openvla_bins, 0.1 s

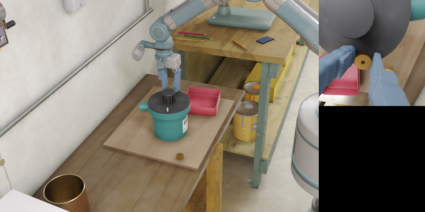R 28 -72 1638, 7 83 55, -87 -22 44, 30. Base. Camera 1017, -6 -83 -55

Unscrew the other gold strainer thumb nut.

130 128 129 130 150 142 86 128 128 128
